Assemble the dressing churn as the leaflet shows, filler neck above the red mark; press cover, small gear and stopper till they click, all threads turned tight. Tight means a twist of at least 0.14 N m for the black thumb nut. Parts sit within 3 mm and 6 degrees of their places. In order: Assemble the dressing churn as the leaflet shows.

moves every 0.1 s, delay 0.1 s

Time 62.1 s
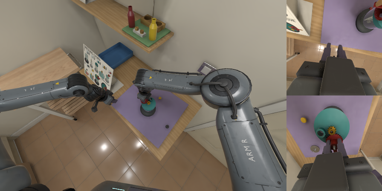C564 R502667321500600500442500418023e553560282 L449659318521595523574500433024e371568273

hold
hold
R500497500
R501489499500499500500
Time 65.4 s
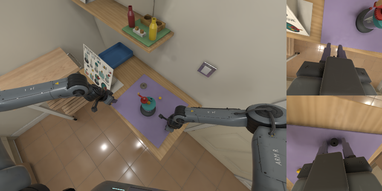C564 R547703277500600500459500409048e604586265 L449659318521595523574500433024e371568273

Re501504498
hold
R500500500500500500460
R499500500500500500460
R499500500500500500460
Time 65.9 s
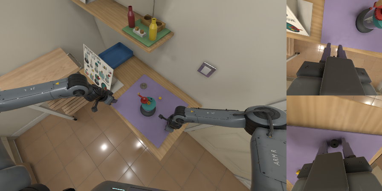C564 R548704277500600500459500409048e604587265 L449659318521595523574500433024e371568273

hold
R500500500500500500461
hold
hold
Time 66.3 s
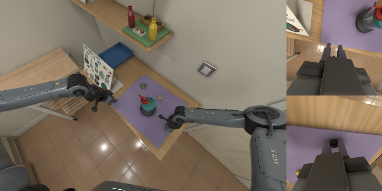C564 R548704277500600500459500409026e604587265 L449659318521595523574500433024e371568273

hold
R500490501
R499479501
R498466503
R496457504
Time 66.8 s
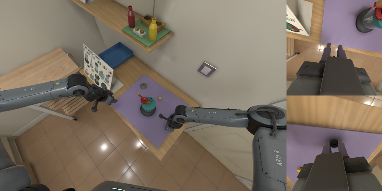C564 R547698278500600500458500409026e606582265 L449659318521595523574500433024e371568273

R490452510
R483453516
R473459525e477474517
R466467531
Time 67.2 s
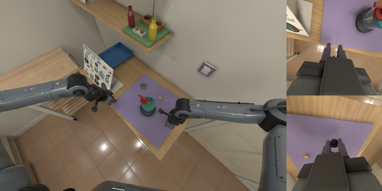C564 R542677283500600500459500409026e602570269 L449659318521595523574500433024e371568273

R461473535
R461476536
R461477537
R460477537
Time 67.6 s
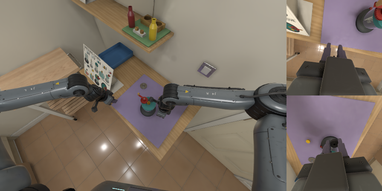C564 R527667297500600500458500409026e590566275 L449659318521595523574500433024e371568273

R460478536e453485512
R461479535e453477508
R466481532
R472485526
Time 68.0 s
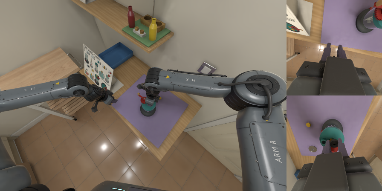C564 R510657313500600500458500409026e570559281 L449659318521595523574500433024e371568273

R482497516
R492507508
R498507503
hold
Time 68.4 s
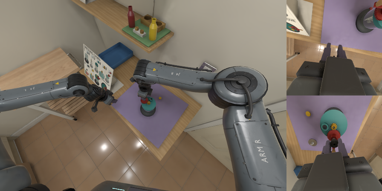C564 R502655321500600500459500409026e558559282 L449659318521595523574500433024e371568273

R500501500
hold
hold
hold
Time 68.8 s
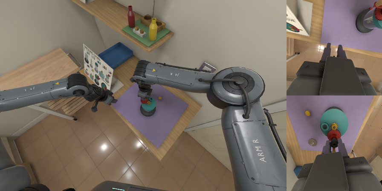C564 R501655321500600500459500409026e558559282 L449659318521595523574500433024e371568273

hold
R500501500
R500503500
R500504500
R500504500
R500505500
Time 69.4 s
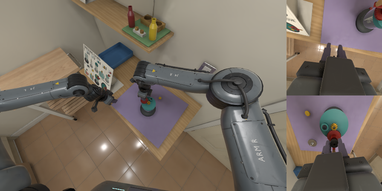C564 R502657321500600500459500409026e558559282 L449659318521595523574500433024e371568273

R500505500
R500505500
R500504500
R500503500
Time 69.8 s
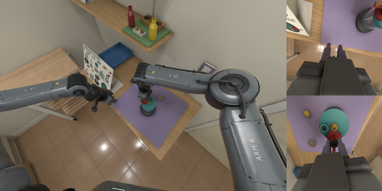C564 R502659321500600500458500409026e557561282 L449659318521595523574500433024e371568273

hold
hold
R500502499500513500500
R500502499500528500500
R500502499500540500500e503506501
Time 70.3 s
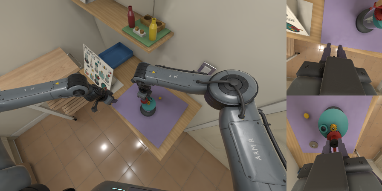C564 R502659321500600500446500416026e558562282 L449659318521595523574500433024e371568273

R500502499500549500500e500502500
R500502499500553500500e500500500
R500502499500553500500e500502500
R500502499500553500500e499500500
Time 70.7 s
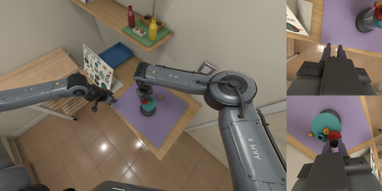C564 R502659321500600500404500473026e558563282 L449659318521595523574500433024e371568273

R500502499500553500500e500501500
R500502499500552500500e500502500
R500502499500553500500e500501500
R500502499500553500500e500501500
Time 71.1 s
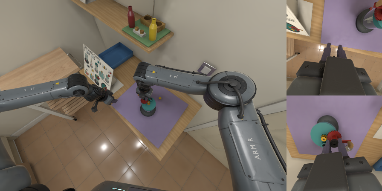C564 R502659321500600500419500558026e558563282 L449659318521595523574500433024e371568273

R500502499500553500500e500501500
R500502499500553500500e500501500
R500502499500553500500e500501500
R500502500500553500500e499500500
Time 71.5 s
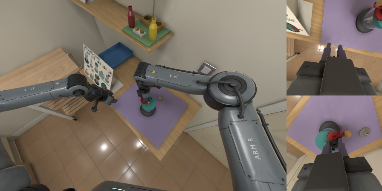C564 R502659321500600500475500597026e558563282 L449659318521595523574500433024e371568273

R499502500500553500500e502502501
R499502500500553500500e500501500
R500502500500553500500e500500500
R500502500500553500500e500501500
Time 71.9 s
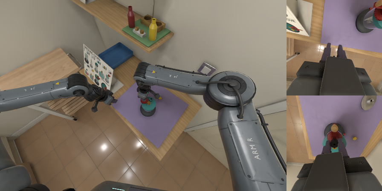C564 R502659321500600500552500586026e558563282 L449659318521595523574500433024e371568273

R500502500500553500500e499499500
R500501500500552500500
R500501500500551500500
R500501500500543500500e504511501
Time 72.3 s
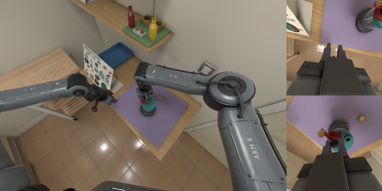C564 R502659321500600500597500523026e558564282 L449659318521595523574500433024e371568273

R500501500500532500510
R500501500500517500508
R500501500500506500500
hold
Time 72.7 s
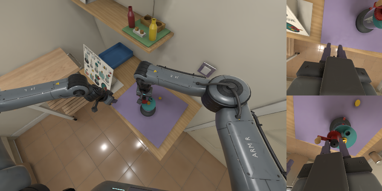C564 R502660321500600500599500483036e559568282 L449659318521595523574500433024e371568273

hold
hold
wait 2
R500500500500486500500
R500500500500471500500
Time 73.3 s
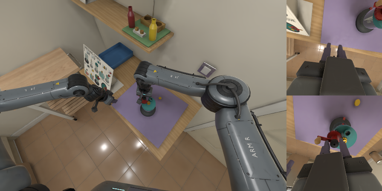C564 R502660321500600500599500486034e559568282 L449659318521595523574500433024e371568273

R500500500500460500500e498488500
R500500500500452500500
R500500500500448500500
R499500500500447500500e494483498
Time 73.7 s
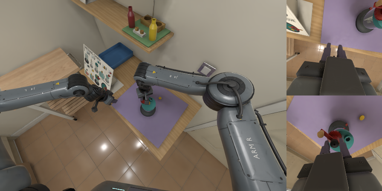C564 R502660321500600500587500549034e558563282 L449659318521595523574500433024e371568273

R500500500500447500500
R500499500500447500500
R500499501500447500500
R500500500500447500500e492483497
